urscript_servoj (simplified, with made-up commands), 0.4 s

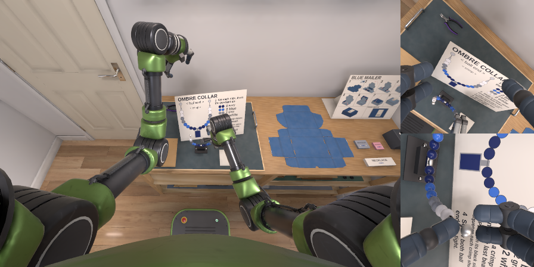R joints -20 6 100 0 -110 -1, 540 -54 983, 55 21 -81, 76 29 58, 13, tips 0 -16 129, 12 14 131, -12 15 131. L joints -11 37 113 20 -97 141, 665 96 1329, 41 7 -91, 56 -81 18, 72, tips 0 45 145, 12 -43 147, -12 -44 146. Torso joints 780. Base. Camera 101 0 1769, 50 1 -87, 1 -100 0
right: servoj([-0.3485, 0.0968, 1.7420, -0.0018, -1.9123, -0.0136])
right: rq_move(228)
right: set_thumb([0.000, -0.016, 0.129])
right: set_index([0.012, 0.014, 0.131])
right: set_middle([-0.012, 0.015, 0.131])
left: servoj([-0.1840, 0.6387, 1.9744, 0.3434, -1.6959, 2.4555])
left: rq_move(110)
left: set_thumb([0.000, 0.045, 0.145])
left: set_index([0.012, -0.043, 0.147])
left: set_middle([-0.012, -0.044, 0.146])
set_torso([0.780])
set_base([0.000, 0.000, 0.0000])

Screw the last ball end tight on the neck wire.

right: servoj([-0.2174, 0.1750, 1.6435, -0.0720, -1.8496, -1.1505])
right: set_thumb([0.000, -0.015, 0.130])
right: set_index([0.012, 0.015, 0.131])
set_base([0.000, 0.000, -0.0002])
